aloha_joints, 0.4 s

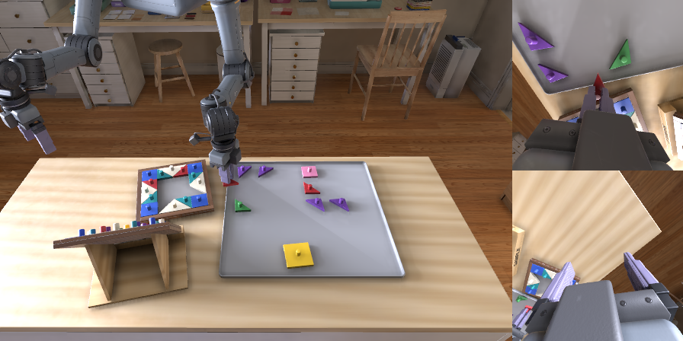R joints 35 -10 -20 74 11 -111 22, 581 -50 210, 0 0 -100, -16 -99 0, 94. L joints -7 6 18 107 30 -104 46, 354 425 77, -1 1 -100, 100 4 -1, 12. Torso joints 644. Camera 952 838 788, -64 -34 -69, -45 89 -1
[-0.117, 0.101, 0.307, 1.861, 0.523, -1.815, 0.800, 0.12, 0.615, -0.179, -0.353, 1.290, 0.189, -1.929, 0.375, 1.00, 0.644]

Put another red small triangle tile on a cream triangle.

[-0.048, 0.115, 0.078, 1.806, 0.557, -1.802, 1.018, 0.00, 0.614, -0.179, -0.352, 1.290, 0.189, -1.929, 0.375, 1.00, 0.644]
